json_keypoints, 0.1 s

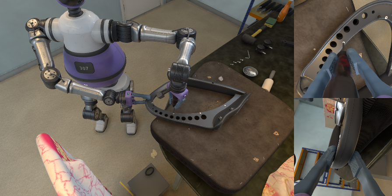R 337 400 132, -5 100 -4, -1 -4 -100, 24. L 428 542 244, 0 -1 -100, -69 -73 1, 16. Camera 941 490 983, -58 -9 -81, -11 99 -3
{"right": {"points": [343.3, 280.6, 137.5, 337.5, 401.3, 154.6, 337.2, 399.4, 110.3]}, "left": {"points": [428.6, 542.6, 364.2, 415.7, 528.6, 244.3, 440.6, 554.9, 244.0]}}

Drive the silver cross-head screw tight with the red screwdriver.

{"right": {"points": [343.8, 280.6, 136.0, 337.5, 400.7, 141.5, 337.6, 400.0, 121.5]}, "left": {"points": [428.5, 543.8, 352.2, 421.3, 537.0, 232.1, 436.2, 550.4, 232.2]}}
